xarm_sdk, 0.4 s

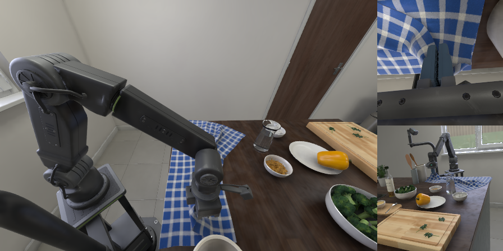R 226 -363 85, 0 -1 -100, -64 -77 0, 2. Camera 83 -440 492, 59 55 -59, 69 -73 0
arm.set_servo_cartesian([226.2, -362.5, 84.6, 179.8, -0.3, -39.9])
arm.set_gripper_position(20)

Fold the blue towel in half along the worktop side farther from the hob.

arm.set_servo_cartesian([213.4, -350.3, 61.2, 179.8, -0.1, -39.8])
arm.set_gripper_position(0)
